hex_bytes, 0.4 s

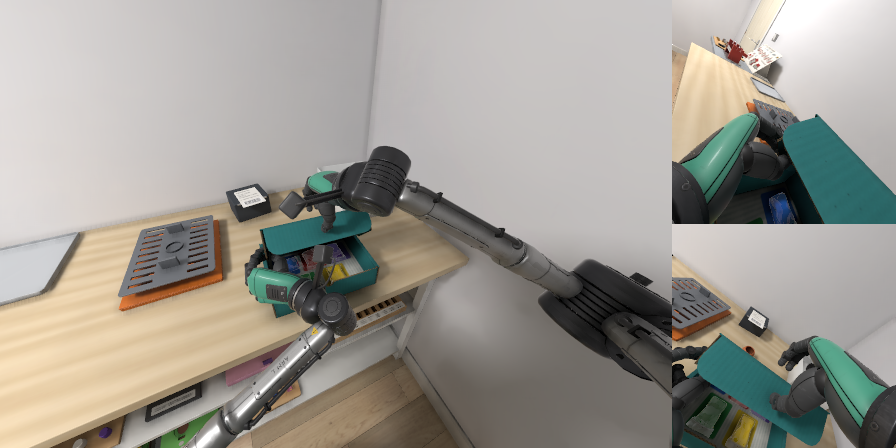R -32 270 376, -14 94 30, -43 -33 84, 43, tips 14 18 124, 23 75 125, 6 76 125, -10 40 66, -22 39 59. L -150 359 350, -30 23 92, 95 9 29, 0, tips 21 -41 123, 23 -54 126, 5 -52 124, -10 -43 56, -22 -42 51. Base. Head -6 30. Camera 479, 1 61 79, 100 -1 0

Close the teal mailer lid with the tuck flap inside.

8137C97F48BB7E98538E1800800800800800800800800800800800800800800800800800800800800800FFF800800800800800800800800800800800800800800800800800800800800
